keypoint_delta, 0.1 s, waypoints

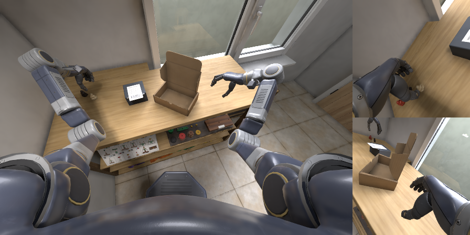R 235 472 475, -35 93 5, -65 -28 70, 72, tips 15 3 124, 21 90 126, 4 90 126, -13 91 121, -27 93 108. L -482 452 497, -10 100 1, -4 1 -100, 56, tips 15 -11 124, 21 -82 125, 4 -82 125, -12 -83 121, -28 -85 109. Base. Head 0 58. Camera 1377, 0 85 53, 100 0 0

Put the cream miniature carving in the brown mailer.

R500500500504501497499500504t500500500i500500500m500500500r500500500l500499500 L467537508499499493491500502t500500500i500500500m500501500r500501500l500501500 B500500500 E499500
